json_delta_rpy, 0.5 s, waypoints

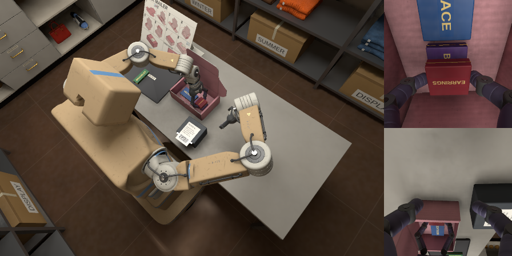R 413 -235 148, 0 35 -94, -100 0 0, 64, tips 0 -41 146, 0 40 147. L 447 -21 38, 0 -21 -98, 100 0 0, 48, tips 0 34 146, 0 -31 146. Base. Camera 15 -493 1125, 24 34 -91, 68 -73 -9

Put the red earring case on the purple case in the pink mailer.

{"right": {"position": {"x": 0.0, "y": 0.1, "z": -0.1}, "thumb": {"thumb_x": 0.0, "thumb_y": 0.1, "thumb_z": 0.0}, "index": {"index_x": 0.0, "index_y": 0.3, "index_z": 0.0}}, "left": {"position": {"x": 0.0, "y": 1.9, "z": -0.4}, "rotation": {"roll": -0.1, "pitch": 0.0, "yaw": 0.0}, "grip": 0.27, "thumb": {"thumb_x": 0.0, "thumb_y": -4.5, "thumb_z": -0.5}, "index": {"index_x": 0.0, "index_y": 6.5, "index_z": -1.0}}}
